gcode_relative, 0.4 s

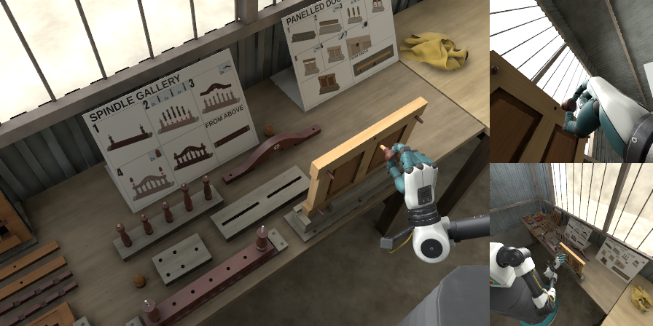R 217 -422 266, 50 -87 0, 0 0 100, 11, tips 17 28 107, 18 63 108, 7 45 63, -10 43 56, -22 42 51. Base. Camera 432 213 1051, 11 -57 -82, -98 -18 0

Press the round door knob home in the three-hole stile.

G91 G1 X6.8 Y-9.5 Z-1.5 A0.0 B-0.1 C0.5 S0.0
